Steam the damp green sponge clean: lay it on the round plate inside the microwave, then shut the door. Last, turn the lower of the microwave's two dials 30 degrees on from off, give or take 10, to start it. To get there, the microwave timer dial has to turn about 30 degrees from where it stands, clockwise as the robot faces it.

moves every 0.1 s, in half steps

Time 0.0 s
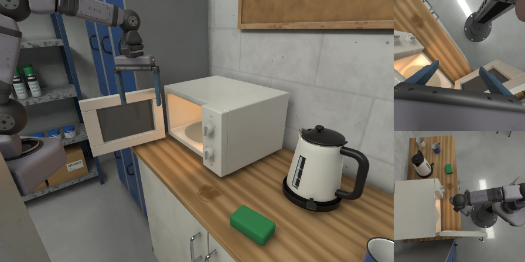C525 R443566459501600501402501518128e381482415

hold
R505504496503502499500
R514508487506508497500
R526514476510514494500
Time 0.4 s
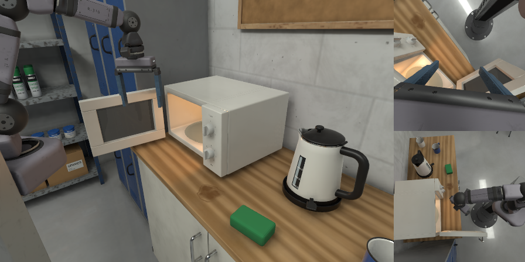C525 R445567457502600504403501522128e381482414

R537520464514522492496
R546524457519526488500
R549526455520528486496
R549528455517530487500
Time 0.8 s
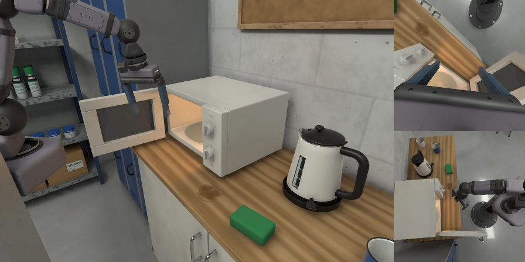C525 R455573447513598516409505542122e379481409

R549528455517530487500
R552526454515530486500
R552524454513530485497
R550526453513532485500
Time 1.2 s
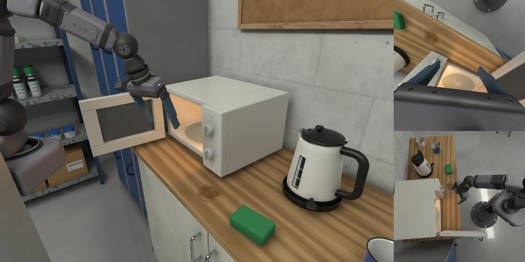C525 R467578437528593523422508562119e379481406

R551528451513532485500
R553528452511532485500
R553526452511532485500
R552526449509534484500
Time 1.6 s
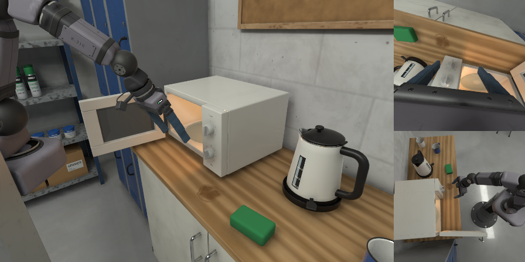C525 R478584426544587522441509580119e383481404

R552526449506534485497
R551526451505534487500
R551526451505534487500
R552526449505534487500
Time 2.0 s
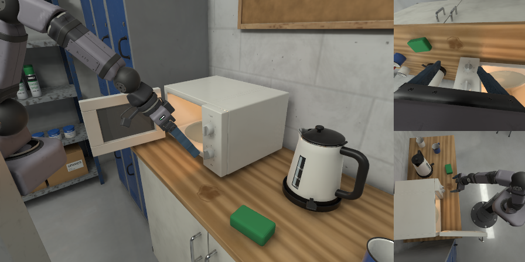C525 R488589416555582514462510592116e389484403

R552526449504534486500
R551524451502534485500
R551524451501536487497
R550524453501536487500
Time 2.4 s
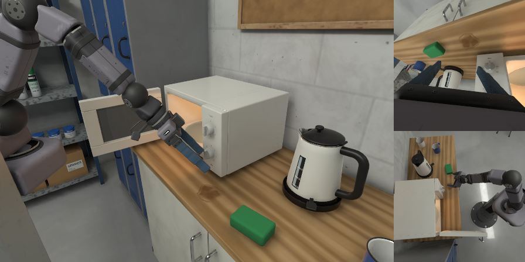C525 R501596403566575498493510599113e399489403

R549524452500534488500
R546522453500534488500
R546522453498536487497
R545522454498536487500
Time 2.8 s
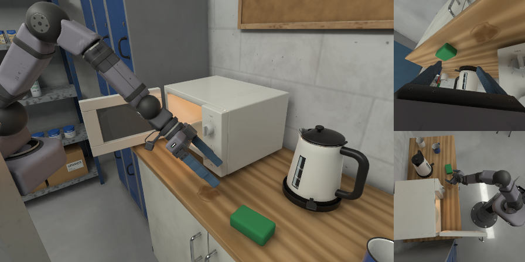C525 R512601392569569479520509597110e409496404

R545522454497536489500
R542520455497534489500
R538520458498534487497
R537520457498536487500
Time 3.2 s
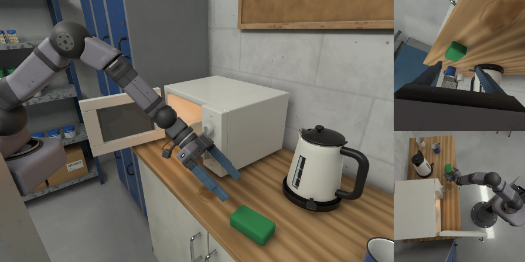C525 R519605383567563462543508590107e419506406

R536520458498534487500
R534520462499532486500
R531518462499532486500
R524514470500526488500
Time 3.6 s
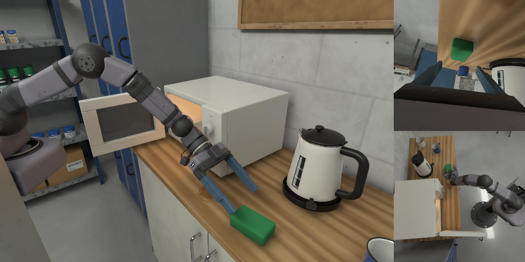C525 R527610373560556443568502573107e427519408

R516510479500518493497
R509504489500510496500
hold
hold
R500500500
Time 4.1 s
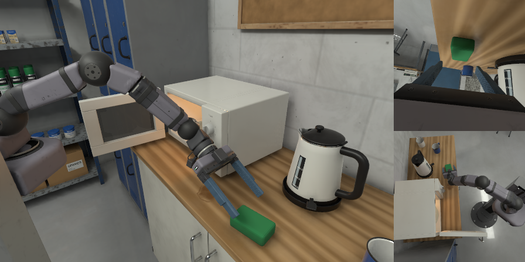C525 R529611371558555439572500569104e429524408

hold
hold
R500502500500500500497
R502514497
R505530496498498499492
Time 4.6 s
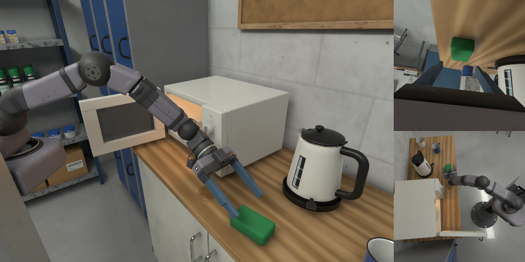C525 R529612371558555439572500569101e430525408

R507548495
R507558495501498498495
R505552496
R502538497
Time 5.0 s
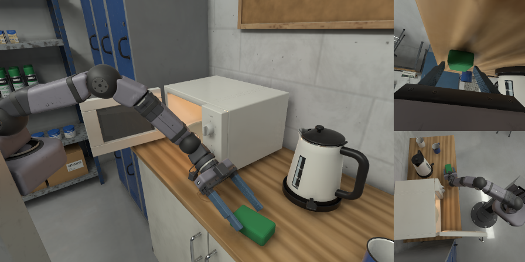C525 R531624370559554440571500570089e433534408

R501518498
R500504500
hold
R500500500500500500462
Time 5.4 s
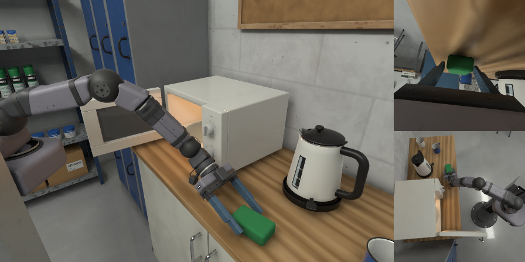C525 R531626370559554440571500570089e433536408

R500500500
hold
hold
hold
hold
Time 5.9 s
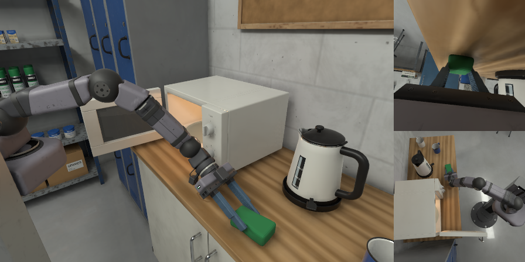C525 R531626370559554440571500570053e433536408

R497484501500498500497
R492466507500496500500
R477450519502490501500
R457448535501484503500
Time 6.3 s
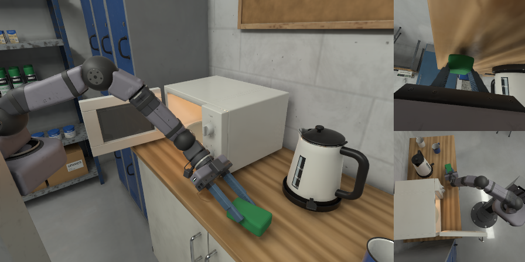C525 R527618373562555444567499574052e431527408

R440460548501478503500
R428476557502474504500
R417486563502472504500
R414490566502470504500
